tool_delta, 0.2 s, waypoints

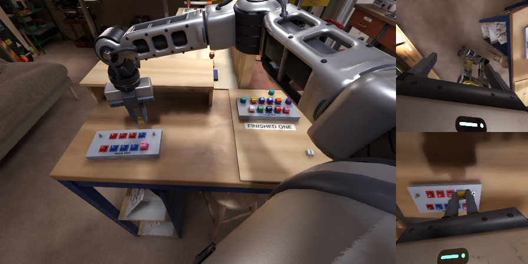R -174 359 370, 1 100 0, 97 -1 23, 17. L -422 120 -64, 0 100 0, 62 0 78, 110. Base. Head -34 49. Camera 435, 0 75 66, 100 0 0

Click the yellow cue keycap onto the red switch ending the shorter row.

R504442508501500513490 L500500500500500501500 B500500500 E502500
